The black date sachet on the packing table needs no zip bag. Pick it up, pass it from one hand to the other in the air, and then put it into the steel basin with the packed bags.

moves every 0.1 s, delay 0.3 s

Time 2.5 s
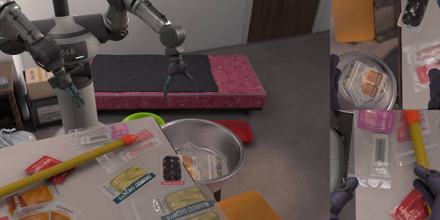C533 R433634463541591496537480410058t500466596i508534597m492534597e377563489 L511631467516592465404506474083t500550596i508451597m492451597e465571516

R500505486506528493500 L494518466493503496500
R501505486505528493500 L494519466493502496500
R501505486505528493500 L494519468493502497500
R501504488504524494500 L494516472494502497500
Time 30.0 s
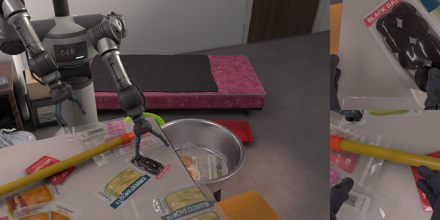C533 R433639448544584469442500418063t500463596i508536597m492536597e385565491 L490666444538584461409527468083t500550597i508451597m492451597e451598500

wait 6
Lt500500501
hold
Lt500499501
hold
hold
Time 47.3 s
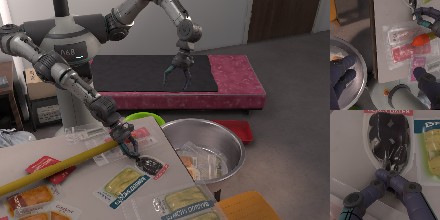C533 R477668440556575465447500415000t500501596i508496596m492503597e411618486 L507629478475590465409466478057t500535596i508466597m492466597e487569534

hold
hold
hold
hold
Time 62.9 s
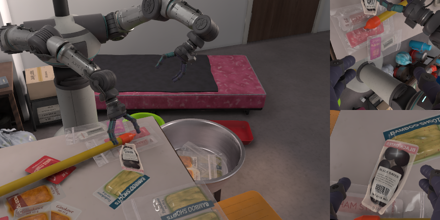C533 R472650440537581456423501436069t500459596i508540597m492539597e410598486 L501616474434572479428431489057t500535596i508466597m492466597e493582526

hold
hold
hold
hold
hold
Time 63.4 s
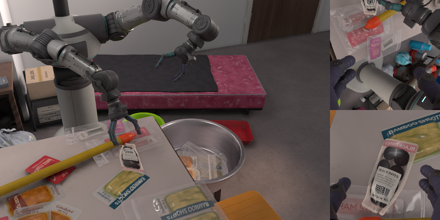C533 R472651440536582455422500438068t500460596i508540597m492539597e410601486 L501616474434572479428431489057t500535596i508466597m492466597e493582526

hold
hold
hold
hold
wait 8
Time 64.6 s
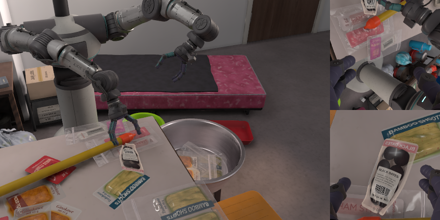C533 R472651440536582455422500438068t500460596i508540597m492539597e410601486 L501616474434572479428431489057t500535596i508466597m492466597e493582526

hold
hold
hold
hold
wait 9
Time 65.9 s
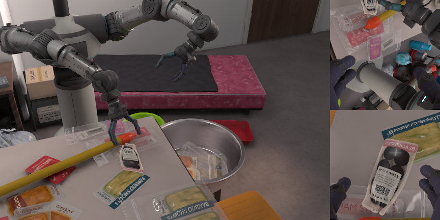C533 R472651440536582455422500438068t500460596i508540597m492539597e410601486 L501616474434572479428431489057t500535596i508466597m492466597e493582526

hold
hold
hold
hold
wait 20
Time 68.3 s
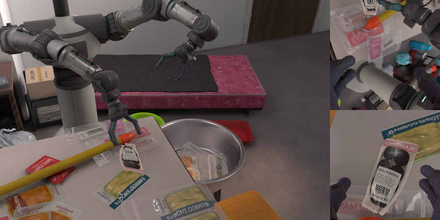C533 R472651440536582455422500438068t500460596i508540597m492539597e410601486 L501616474434572479428431489057t500535596i508466597m492466597e493582526

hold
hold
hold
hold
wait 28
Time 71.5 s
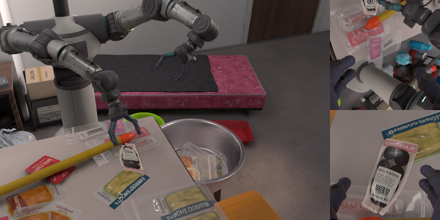C533 R472651440536582455422500438068t500459596i508540597m492539597e410601486 L501616474434572479428431489057t500535596i508466597m492466597e493582526

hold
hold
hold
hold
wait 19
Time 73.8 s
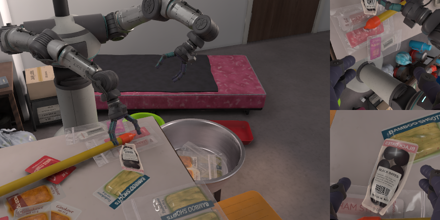C533 R472651440536582455422500438068t500459596i508540597m492539597e410601486 L501616474434572479428431489057t500535596i508466597m492466597e493582526

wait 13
R500510500498500500500
R501521500496501501500
R501530499494501502500
R502534499494501502500
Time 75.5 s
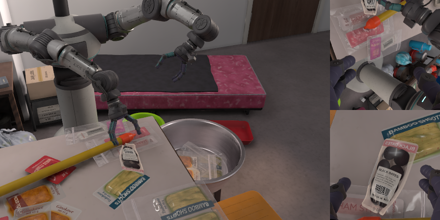C533 R472651440536582455422500438068t500460596i508540597m492539597e410601486 L501616474434572479428431489057t500535596i508466597m492466597e493582526

R501528500496501501500
R500519499498501500500
R500511499
R499507500
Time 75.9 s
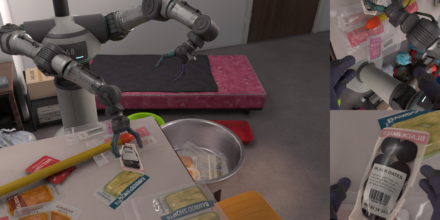C533 R473664440533579449421494439068t500460596i508540597m492539597e411611486 L501616474434572479428431489057t500535596i508466597m492466597e493582526

hold
R500500500
hold
hold
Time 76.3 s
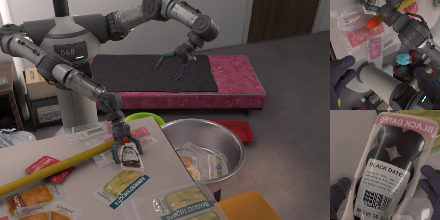C533 R472669439533579448421493440069t500460596i508540597m492539597e412618487 L501616474434572479428431489057t500535596i508466597m492466597e493582526

hold
R500500500
hold
hold
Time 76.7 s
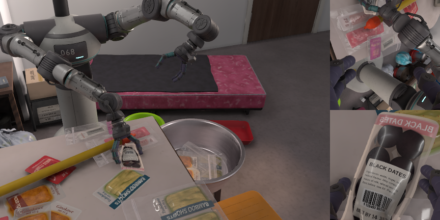C533 R472669439533578447421493440069t500459596i508540597m492539597e412618487 L501616474434572479428431489057t500535596i508466597m492466597e493582526

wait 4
Rt500502500i500498500m500497500
Rt500505500i500496500m500495500
Rm500495500
Ri500495500m500495500
Ri500495500m500495500
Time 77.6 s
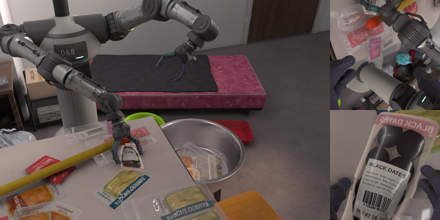C533 R472669439533578448421493440068t500460596i508540597m492539597e412619487 L501616474434572479428431489057t500535596i508466597m492466597e493582526

Rt500502500i500495500m500495500
Ri500495500m500495500
Rt500503500i500495500m500495500
Rt500503500i500495500m500495500
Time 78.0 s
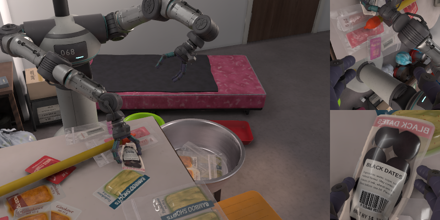C533 R472669439533578448421493440059t500464596i508535597m492533597e412619487 L501616474434572479428431489057t500535596i508466597m492466597e493582526

Rt500504500i500495500m500495500
Rt500504500i500495500m500495500
Rt500504500i500495500m500495500
Rt500504500i500495500m500495500
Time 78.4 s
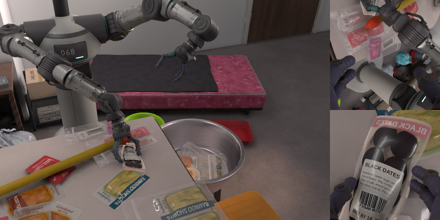C533 R472669439533578448421493440052t500466596i508531597m492528597e412619487 L501616474434572479428431489057t500535596i508466597m492466597e493582526

Rt500504500i500495500m500495500
Rt500504500i500495500m500495500
Rt500504500i500495500m500495500
Rt500505500i500495500m500495500
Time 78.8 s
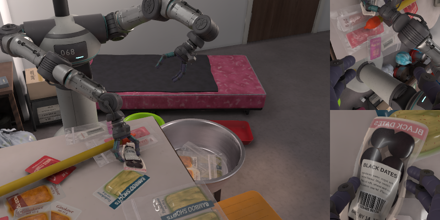C533 R472669439533578448421493440043t500470596i508526597m492523597e412619487 L501616474434572479428431489057t500535596i508466597m492466597e493582526

Ri500495500m500495500
Rt500505500i500495500m500495500
Rt500505500i500495500m500494500
Rt500505500i500494500m500494500
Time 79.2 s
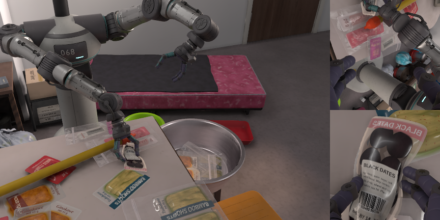C533 R472669439533578448421493440036t500473596i508522597m492518597e412619487 L501616474434572479428431489057t500535596i508466597m492466597e493582526

Rt500506500i500494500m500494500
Rt500506499i500494499m500494499
Rt500507499i500494499m500493499
Ri500494499m500493499
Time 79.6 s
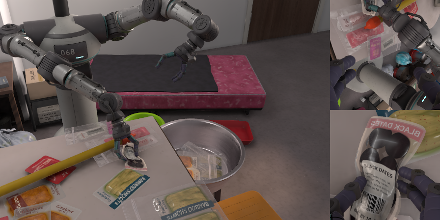C533 R472669439533578448421493440028t500476597i508518597m492514597e412619487 L501616474434572479428431489057t500535596i508466597m492466597e493582526

Rt500506500i500495500
Rt500506500i500495500m500494500
Rt500506500i500495500m500494500
Rt500507499i500494499m500493499
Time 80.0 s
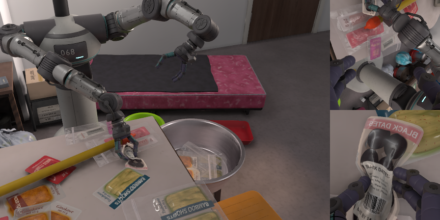C533 R472669439533578448421493440019t500480596i508513597m492509597e412619487 L501616474434572479428431489057t500535596i508466597m492466597e493582526

Rt500508499i500493499m500492499
Rt500508499m500492499
Rt500508499i500494500
Ri500494500
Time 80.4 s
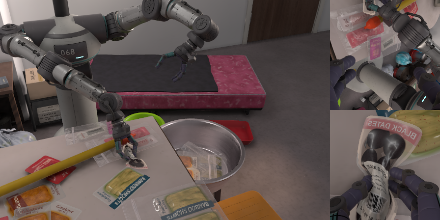C533 R472669439533578448421493440013t500484597i508510597m492505598e412619487 L501616474434572479428431489057t500535596i508466597m492466597e493582526

Rt500503499i500493500
Ri500492499
Rt500507498i500495498m500493497
Rt500512496i500493496m500490495
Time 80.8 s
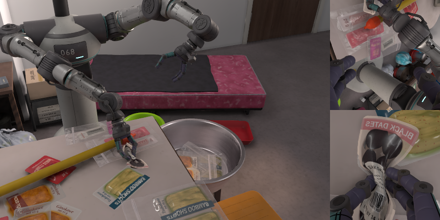C533 R472669439533578447421493440007t500487597i508507598m492503599e412619487 L501616474434572479428431489057t500535596i508466597m492466597e493582526

Rt500516493i500490494m500487493
Rt500516493m500486493
hold
hold
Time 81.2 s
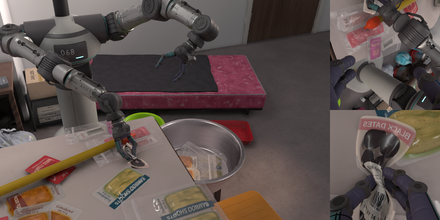C533 R472669439533578447421493440005t500487597i508503598m492502599e412619487 L501616474434572479428431489057t500535596i508466597m492466597e493582526

hold
Rm500487493
hold
hold
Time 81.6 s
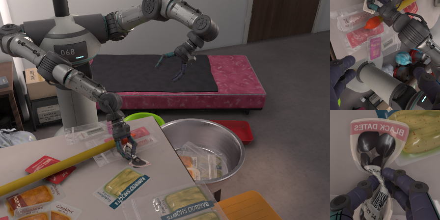C533 R472669439533578447421493440002t500489597i508503597m492501599e412619487 L501616474434572479428431489057t500535596i508466597m492466597e493582526

hold
hold
hold
hold
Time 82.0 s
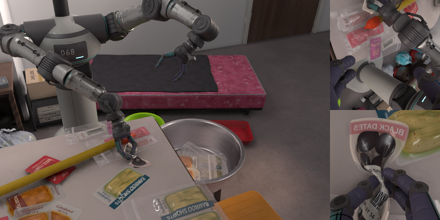C533 R472669439533578448421493440002t500489597i508503598m492501598e412619487 L501616474434572479428431489057t500535596i508466597m492466597e493582526

hold
hold
hold
hold
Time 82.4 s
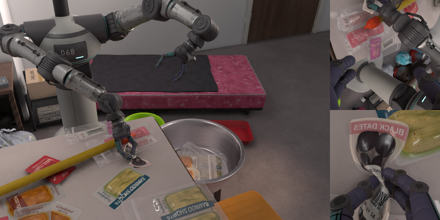C533 R472669439533578448421493440002t500489597i508503598m492501598e412619487 L501616474434572479428431489057t500535596i508466597m492466597e493582526

hold
Rt500512495i500491495m500489494
Rt500509497i500494497m500491496
Rt500508497i500495497m500492496
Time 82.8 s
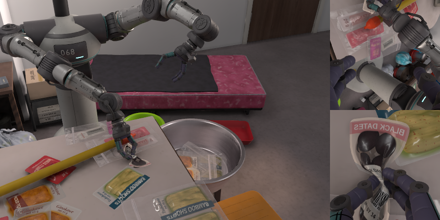C533 R472669439533578448421493440001t500489597i508503598m492501598e412619487 L501616474434572479428431489057t500535596i508466597m492466597e493582526

hold
Ri500494497
hold
hold
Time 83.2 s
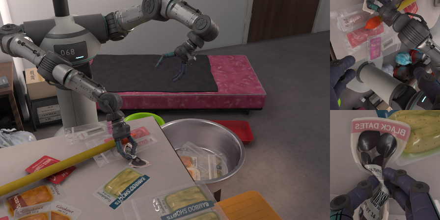C533 R472669439533578448421493440002t500489597i508504598m492501598e412619487 L501616474434572479428431489057t500535596i508466597m492466597e493582526

hold
hold
hold
hold
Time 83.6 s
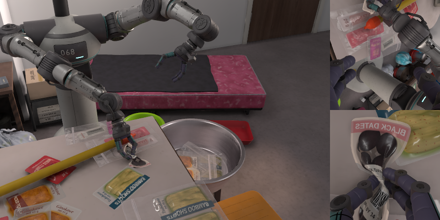C533 R472669439533578448421493440002t500489597i508504597m492501598e412619487 L501616474434572479428431489057t500535596i508466597m492466597e493582526

hold
hold
hold
hold
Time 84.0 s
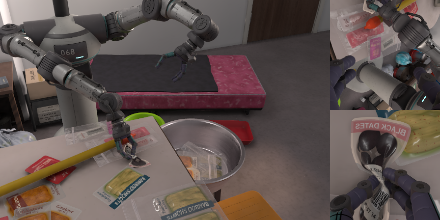C533 R472669439533578448421493440002t500489597i508504597m492501598e412619487 L501616474434572479428431489057t500535596i508466597m492466597e493582526

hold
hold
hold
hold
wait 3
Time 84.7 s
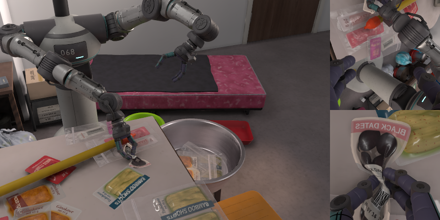C533 R472669439533578448421493440002t500489597i508504597m492501598e412619487 L501616474434572479428431489057t500535596i508466597m492466597e493582526

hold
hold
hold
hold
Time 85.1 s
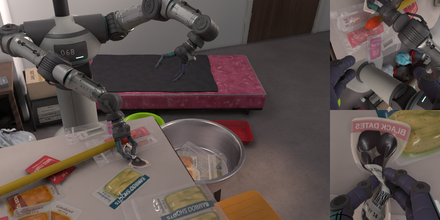C533 R472669439533578448421493440002t500489597i508504597m492501598e412619487 L501616474434572479428431489057t500535596i508466597m492466597e493582526

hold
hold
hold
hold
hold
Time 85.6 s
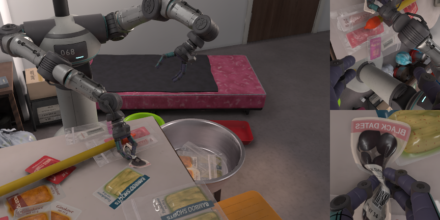C533 R472669439533578448421493440002t500489597i508504597m492501598e412619487 L501616474434572479428431489057t500535596i508466597m492466597e493582526

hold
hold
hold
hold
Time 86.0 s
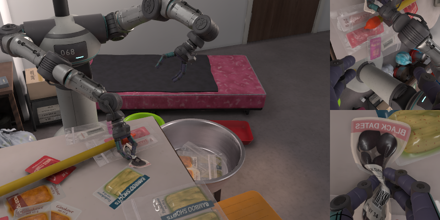C533 R472669439533578448421493440002t500489597i508504597m492501598e412619487 L501616474434572479428431489057t500535596i508466597m492466597e493582526

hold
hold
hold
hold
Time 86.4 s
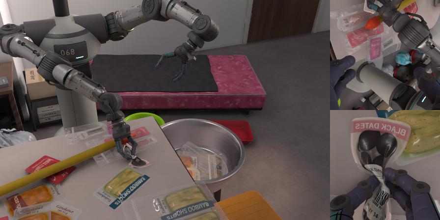C533 R472669439533578448421493440002t500489597i508504597m492501598e412619487 L501616474434572479428431489057t500535596i508466597m492466597e493582526

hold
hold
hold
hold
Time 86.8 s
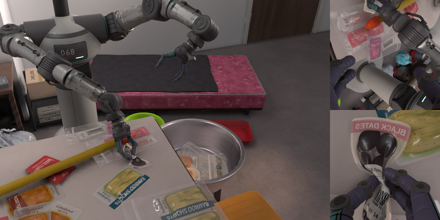C533 R472669439533578448421493440002t500489597i508504597m492501598e412619487 L501616474434572479428431489057t500535596i508466597m492466597e493582526

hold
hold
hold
R497491502 L497499498500500501500
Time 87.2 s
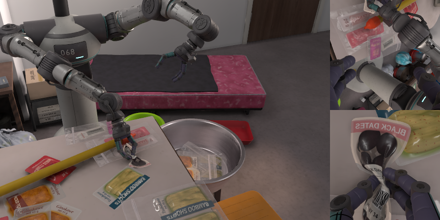C533 R472669439533578448421493440002t500489597i508504597m492501598e412619487 L501616474434572479428431489057t500535596i508466597m492466597e493582526

R494480504 L494499496500501502500
R490470506 L491499494500501502500
R488463508 L490500492500502503500
R486460509500497498500 L488500492501502503500
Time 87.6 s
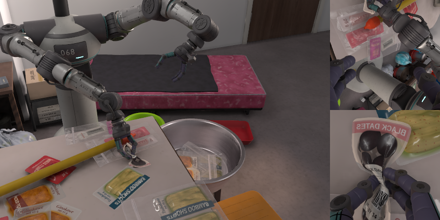C533 R472667440533579448421493440002t500489597i508504597m492501598e411616486 L500615474434572479428431489057t500535596i508466597m492466597e493582526

R485463509499494496500e476459492 L488500492501502503500
R486470507498490494500e473467492 L487500492500502503500
R488478505498486492500 L488500492500501503500
R489482505498485491500t500509497i500493497m500491496 L488501493501501503500
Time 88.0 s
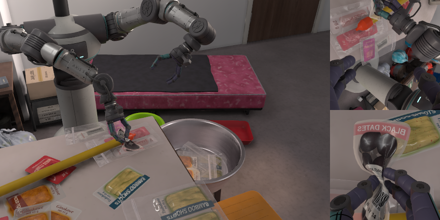C533 R467653443535578448422494438002t500489597i508504597m492501598e404596481 L496615471431570481431428490057t500535596i508466597m492466597e492583523

R489484505498485491500t500508497i500494497m500492496e471489490 L487502493501502503500
R489486504498484491500e468498486 L487501493500502503500
R489488504497484491500e466505484 L487501493500501503500
R490489504497485491500e467510485 L487502493500501503500
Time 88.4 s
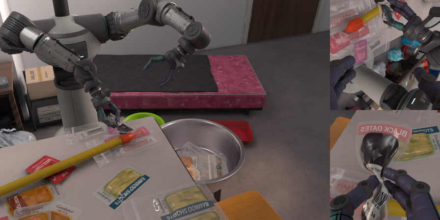C533 R462642445552571453434500425002t500489597i508504597m492501598e393584478 L491616468427566484434425491057t500535596i508466597m492466597e490585520

R490491503498485491500e468513487 L487502493500501502500
R489493503498485490500e470514489 L488502493500501502500
R489494503497485490500e473512492 L488502494501501503500
R489496503497485491500e478510495 L487502494501501503500
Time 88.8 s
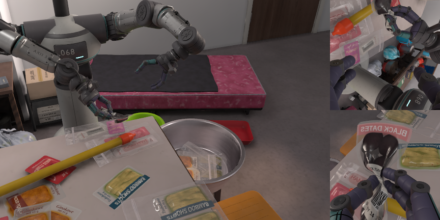C533 R458636447571561465453504412002t500489597i508503597m492501598e378585472 L485617465424563486437422492057t500535596i508466597m492466597e488586518

R490498503497485491500 L487503494500502502500
R490500502498485490500 L487503494500502502500
R490501502498485490500 L488502494500501502500
R490503503497485491500 L487503494500501502500
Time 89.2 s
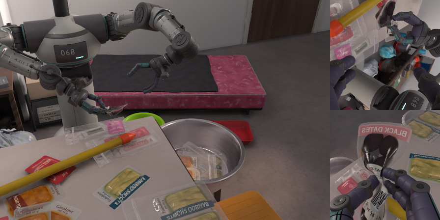C533 R453633449585549481475506403002t500489597i508503597m492501598e367591468 L479618462421560487440420492057t500535596i508466597m492466597e486587516

R490505504497485491500e495510497 L487503494501501502500
R491505503498487492500e497512496 L489502495501501502500
R493505502499490494500e498510497 L491502496
R496504502499493496500 L494502498
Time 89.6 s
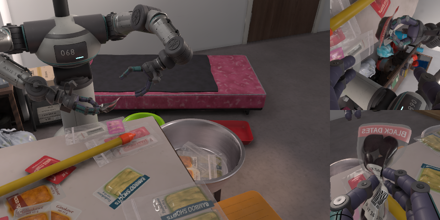C533 R449634450593536500498503400002t500489597i508503597m492501598e363592468 L474619459419558489442418494057t500535596i508466597m492466597e484588513

R497503502499495497500 L497501499500500501500
hold
L499500500
hold
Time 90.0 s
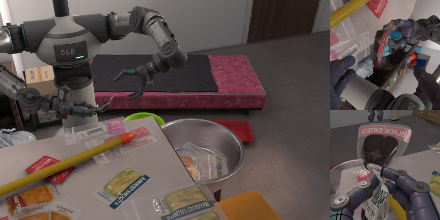C533 R446636451595527513513501401002t500489597i508503597m492501598e362596467 L470620457418557491444418494057t500535596i508466597m492466597e483589512

L500499500
hold
hold
hold
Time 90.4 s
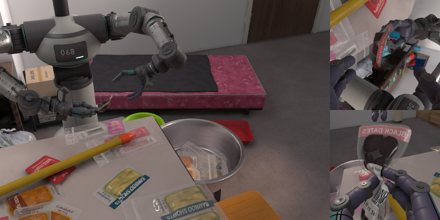C533 R446636452595526516516500401002t500489597i508503597m492501598e362597467 L469620457418556491445417494057t500535596i508466597m492466597e483589512

Ri500494498
hold
hold
hold
hold
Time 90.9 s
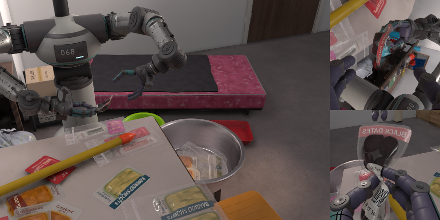C533 R446636452595526516516500401002t500489597i508504597m492501598e362597467 L469620457418556491444417494057t500535596i508466597m492466597e483589512

hold
hold
hold
hold
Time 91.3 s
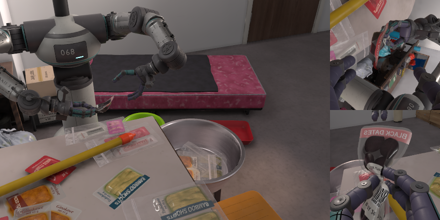C533 R446636452595526516516500401002t500489597i508503598m492501598e362597467 L469620457418556491444417494057t500535596i508466597m492466597e483589512

hold
hold
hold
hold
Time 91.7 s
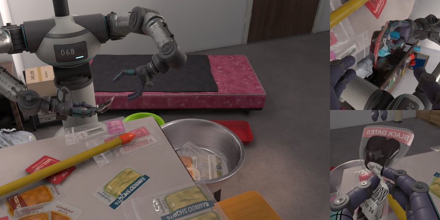C533 R446636452595526516516500401002t500489597i508504598m492501598e362597467 L469620457418556491444417494057t500535596i508466597m492466597e483589512

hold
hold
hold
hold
